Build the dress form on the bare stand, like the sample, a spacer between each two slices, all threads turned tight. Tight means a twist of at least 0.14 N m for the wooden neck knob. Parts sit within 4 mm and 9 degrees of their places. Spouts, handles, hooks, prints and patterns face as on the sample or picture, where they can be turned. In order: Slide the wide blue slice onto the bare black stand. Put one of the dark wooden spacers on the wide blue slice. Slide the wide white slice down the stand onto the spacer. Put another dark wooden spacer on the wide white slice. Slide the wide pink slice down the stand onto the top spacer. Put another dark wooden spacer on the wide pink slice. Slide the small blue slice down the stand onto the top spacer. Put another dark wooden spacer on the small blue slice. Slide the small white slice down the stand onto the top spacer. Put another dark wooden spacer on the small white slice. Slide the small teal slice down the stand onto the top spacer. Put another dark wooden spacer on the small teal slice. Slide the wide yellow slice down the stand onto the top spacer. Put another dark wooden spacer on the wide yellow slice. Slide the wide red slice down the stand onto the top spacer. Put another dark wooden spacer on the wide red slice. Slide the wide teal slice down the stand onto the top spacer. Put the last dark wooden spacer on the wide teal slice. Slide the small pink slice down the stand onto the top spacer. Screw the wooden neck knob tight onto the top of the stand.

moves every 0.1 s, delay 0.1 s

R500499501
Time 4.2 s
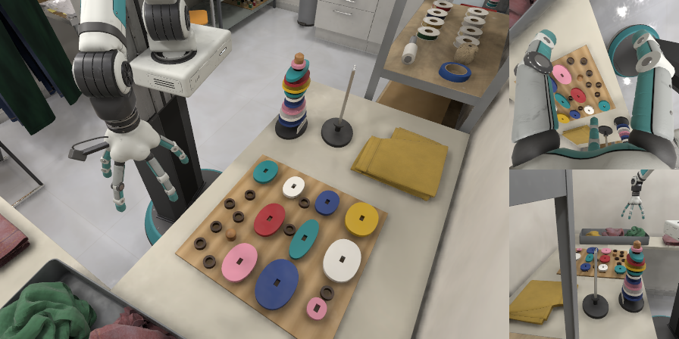C550 R438628356500600500538500592158t500410647i585472647m553573647r447573647l415472647e435513443

Rt500508503i496502502m498497502r503497502l504502502
Rt500537510i482508507m488484507r512485507l518508507
Rt500569507i461516510m475466510r526467510l539517510
Rt500592490i450520508m467456508r534458508l550522508
Rt500580476i454518503m470459502r531460502l545520503
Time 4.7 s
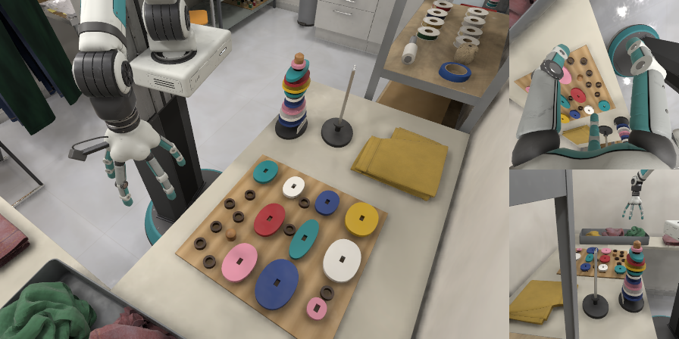C550 R438628356500600500538500592121t500443656i571479653m544560653r457561653l429479653e435513443

Rt500548478m481474499r520475499
Ri490504499m494492499r506493499l511505499
Rt500506495m498498499r502498499l502500499
Rt500496503i495500491m498497492r502495492l507500491
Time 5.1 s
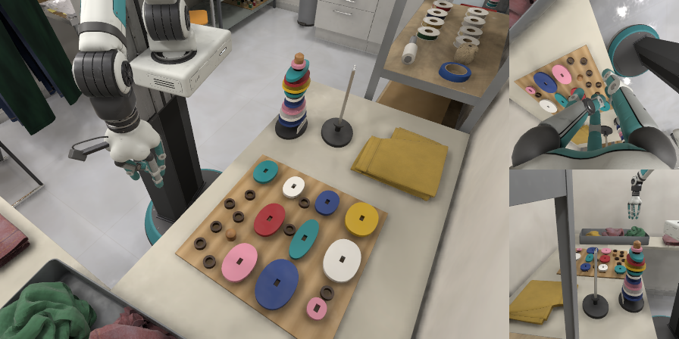C550 R438628356500600500538500592035t500520635i528495656m516523656r486525656l471498656e435513443

Rt500487509i492499474m496495475r505490474l508497474
Rt500483511i497497457m500499458r499496459l506496458
Ri504496461m504504462r496503463l495494461
Ri508496476r497506474
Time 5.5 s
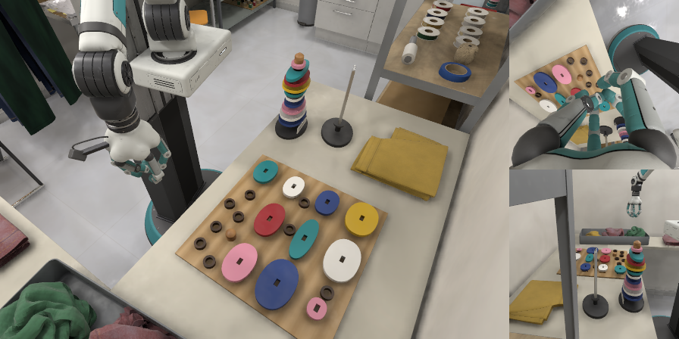C550 R438628356500600500538500592020t500514639i518496633m513516635r488515636l483497633e435513443

Rt500493504i504498491m503504493r497505492l493497491
Ri503499497m501502497r498503497l496498497
Rt500496502m499500499r500500499l498499499
Rt500508492m496495502r504495502
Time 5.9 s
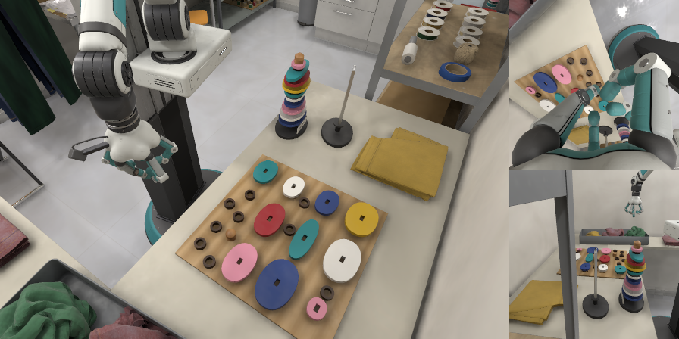C550 R438628356500600500538500592020t500502646i525492609m516521611r485521611l475492609e435513443

Rt500515487m498498504r502497503
Rt500516485m505506507r495506507
Rt500514483m506508507r494508507
Rt500510484m506508507r494508507
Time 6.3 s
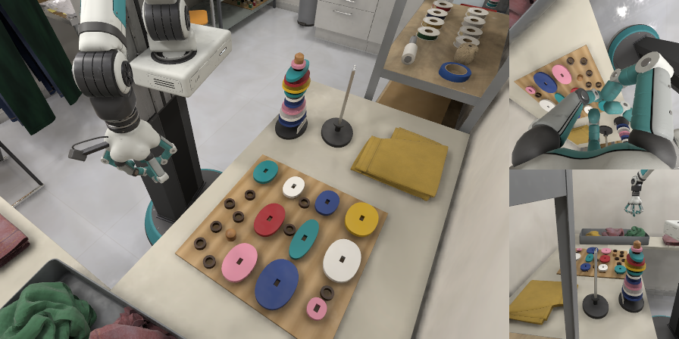C550 R438628356500600500538500592025t500514635i526492608m514520614r486519614l474492608e435513443

Rt500507485m506509506r494509506
Rt500505485m507509506r494509506
Rt500504484m506509505r494509505
Rt500503484m505506505r495507505
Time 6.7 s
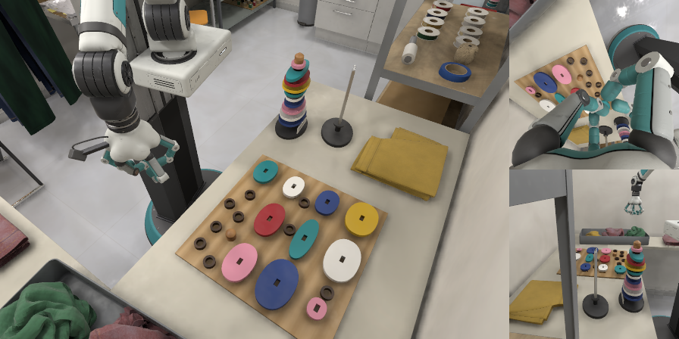C550 R438628356500600500538500592050t500525616i526492608m522530622r478530622l474492608e435513443

Rm503505504r496505504
Rm503504504r497504504
Rm503504504r497504504
Rm503503504r498503504
